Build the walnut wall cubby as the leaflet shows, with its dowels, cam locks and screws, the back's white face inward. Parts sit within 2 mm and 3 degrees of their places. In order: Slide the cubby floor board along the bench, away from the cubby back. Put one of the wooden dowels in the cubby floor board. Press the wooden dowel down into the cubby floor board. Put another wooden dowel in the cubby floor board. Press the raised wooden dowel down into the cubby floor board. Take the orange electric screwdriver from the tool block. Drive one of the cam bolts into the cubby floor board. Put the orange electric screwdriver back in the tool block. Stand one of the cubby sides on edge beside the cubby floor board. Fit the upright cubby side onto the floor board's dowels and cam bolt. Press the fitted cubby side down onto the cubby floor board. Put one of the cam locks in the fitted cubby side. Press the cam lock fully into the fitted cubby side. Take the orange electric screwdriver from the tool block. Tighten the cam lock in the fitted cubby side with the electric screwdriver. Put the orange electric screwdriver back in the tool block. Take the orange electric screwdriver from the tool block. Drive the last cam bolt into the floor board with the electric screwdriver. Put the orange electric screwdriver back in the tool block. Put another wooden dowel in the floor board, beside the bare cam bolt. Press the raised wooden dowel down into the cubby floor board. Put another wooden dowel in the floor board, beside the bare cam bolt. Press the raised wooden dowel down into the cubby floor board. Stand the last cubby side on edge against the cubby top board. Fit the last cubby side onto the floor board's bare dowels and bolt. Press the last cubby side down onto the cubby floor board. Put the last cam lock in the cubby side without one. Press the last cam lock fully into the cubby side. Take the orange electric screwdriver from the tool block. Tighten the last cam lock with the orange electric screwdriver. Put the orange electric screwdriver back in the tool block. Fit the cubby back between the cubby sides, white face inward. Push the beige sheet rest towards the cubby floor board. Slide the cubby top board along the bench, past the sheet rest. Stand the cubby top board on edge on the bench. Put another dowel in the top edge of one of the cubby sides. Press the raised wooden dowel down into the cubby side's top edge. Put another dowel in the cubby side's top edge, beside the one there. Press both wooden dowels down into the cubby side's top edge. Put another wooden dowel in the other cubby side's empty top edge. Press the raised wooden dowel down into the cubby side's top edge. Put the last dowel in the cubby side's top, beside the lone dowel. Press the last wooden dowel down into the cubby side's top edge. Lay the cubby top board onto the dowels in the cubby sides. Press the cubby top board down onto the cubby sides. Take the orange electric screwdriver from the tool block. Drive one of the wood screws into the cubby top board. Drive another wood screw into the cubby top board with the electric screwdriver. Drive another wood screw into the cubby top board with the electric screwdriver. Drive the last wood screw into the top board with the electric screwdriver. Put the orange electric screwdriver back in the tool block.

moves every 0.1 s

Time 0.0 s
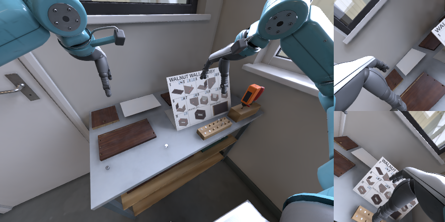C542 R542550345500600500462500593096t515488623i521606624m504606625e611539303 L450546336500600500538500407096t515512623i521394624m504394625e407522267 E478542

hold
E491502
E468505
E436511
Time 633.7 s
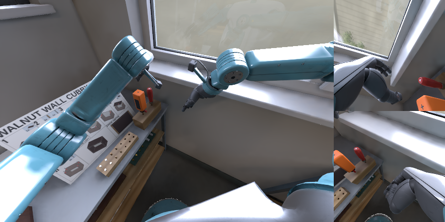C548 R518584328445578471526550583000t521544580i517548625m506543574e608525302 L473560362463581545469534411062t515492624i521415625m504414625e432565283 E484548

B496503500
B491508499
B485513498
B480518497
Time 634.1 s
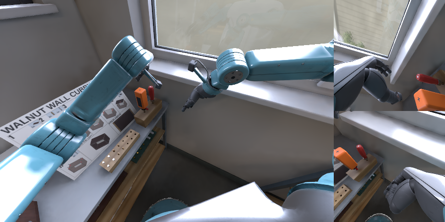C548 R518584328445578470526550583000t521544580i517548625m506543574e609525303 L473560362463581545469534411062t515492624i521415625m504414625e432565284 E484548

B474523496
B469528495
B465532495
B461535494
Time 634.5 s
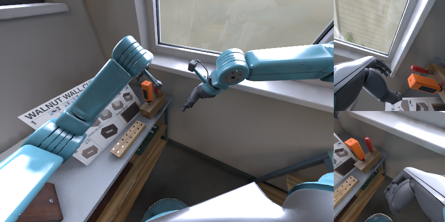C548 R518584328445578471526550583000t521544580i517548625m506543574e609525305 L473560362463581545469534411062t515492624i521415625m504414625e433565285 E484548

B457538493
B454541493
B451543493
B449545493
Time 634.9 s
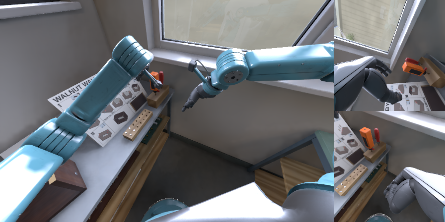C548 R518584328445578471526550583000t521544580i517548625m506543574e609525306 L473560362463581545469534411062t515492624i521415625m504414625e433565286 E484548

B448547492
B447547492
B446547492
B447547492
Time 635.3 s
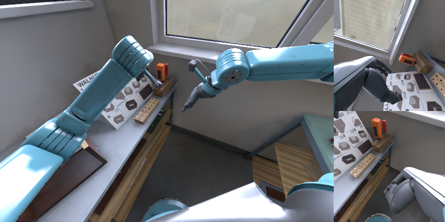C548 R518584328445578471526550583000t521544580i517548625m506543574e609525306 L473560362463581545469534411062t515492624i521415625m504414625e433565286 E484548

B448547492
B449545493
B451543493
B454541493
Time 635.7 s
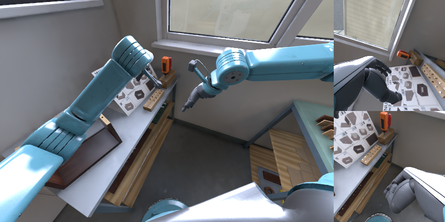C548 R518584329445578471526550583000t521544580i517548625m506543574e609525306 L473560362463581545469534411062t515492624i521415625m504414625e433565286 E484548

B458538494
B462534494
B466531495
B470527496
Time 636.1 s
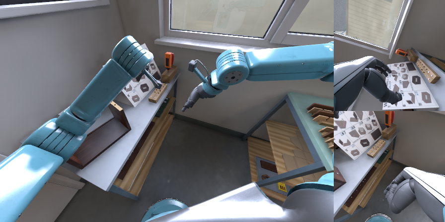C548 R518584329445578471526550583000t521544580i517548625m506543574e609525304 L473560362463581545469534411062t515492624i521415625m504414625e433565285 E484548

B475522496
B480517497
B486512498
B491507499
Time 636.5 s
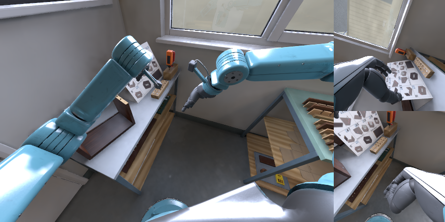C548 R518584329445578471526549583000t521544580i517548625m506543574e608525303 L473560362463581545469534411062t515492624i521415625m504414625e432565284 E484548

B497504499
B501506499
B504513498
B506522497
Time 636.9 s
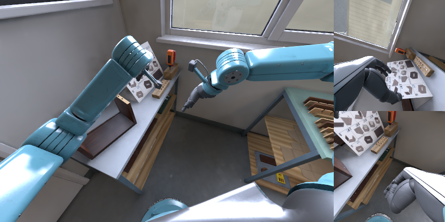C548 R518584328445578471526550583000t521544580i517548625m506543574e609525302 L473560362462581545469534411062t515492624i521415625m504414625e432565282 E484548

B508532495
B510540494
B513546493
B515552492
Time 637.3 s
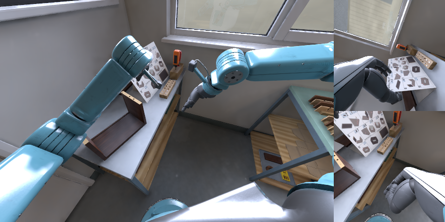C548 R518584329445578471526550583000t521544580i517548625m506543574e608525302 L473560362462581545469534411062t515492624i521415625m504414625e432565283 E484548

B516558491
B517562490
B517564490
B518566490
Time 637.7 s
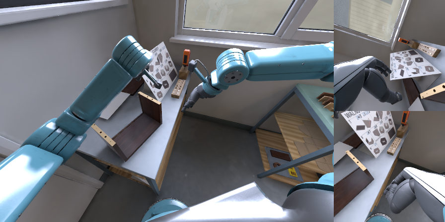C548 R518584328445578471526550583000t521544580i517548625m506543574e612525303 L473560362463581545469534411062t515492624i521415625m504414625e435565283 E484548

B518566490
B519565489
B518563490
B517561491
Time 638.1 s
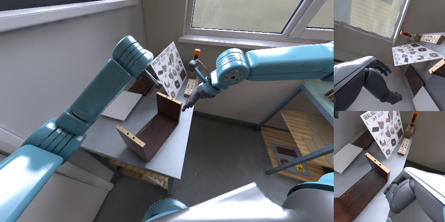C548 R518584328445578471526550583000t521544580i517548625m506543574e611525302 L473560362463581545469534411062t515492624i521415625m504414625e435565283 E484548

B515556491
B514551492
B512544493
B510537494
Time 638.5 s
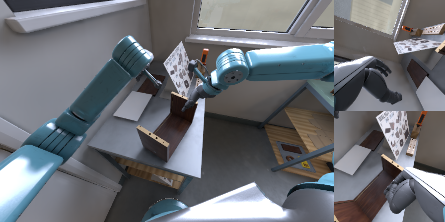C548 R518584328445578471526550583000t521544580i517548625m506543574e608525302 L473560362463581545469534411062t515492624i521415625m504414625e432565283 E484548

B508529495
B506521497
L501500500 B503512498
hold
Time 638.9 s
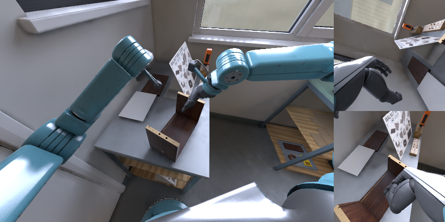C548 R518584328445578471526550583000t521544580i517548625m506543574e609525302 L473560362463581545469534411062t515492624i521415625m504414625e432565283 E484548

hold
hold
hold
hold
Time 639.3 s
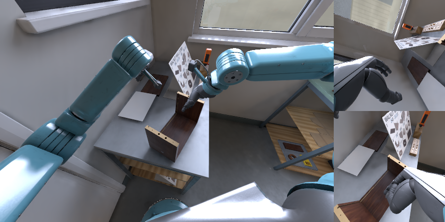C548 R518584328445578471526550583000t521544580i517548625m506543574e608525302 L473560362463581545469534411062t515492624i521415625m504414625e432565283 E484548

hold
hold
R500502500e501509501 L500502500e503505500
R499509500e503532504 L500509501e509519499
R500517501e503554507 L500518501e515533500
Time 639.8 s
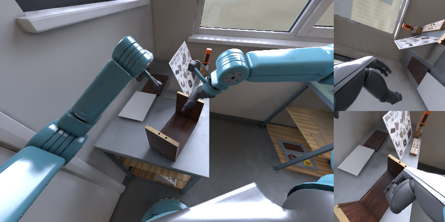C548 R518584328445578471526550583000t521544580i517548625m506543574e609529303 L473561362463581545469534411062t515492624i521415625m504414625e433567282 E484548

R501522502e502562507 L500523501e517540501
R500521501e500558506 L500521501e516537501
R500514499e498548504 L500513499e516528500
R500504499e497534502 L501503498e515516498
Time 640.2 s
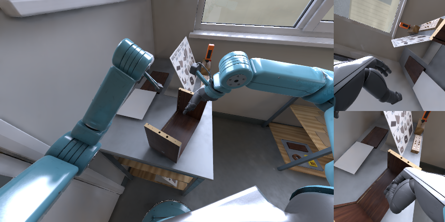C548 R519585325445578470526550583000t521544580i517548625m506543574e610545301 L474561358463582544469534411062t515492624i521415625m504414625e441575279 E484548

Re498517500 Le509506498
hold
hold
hold
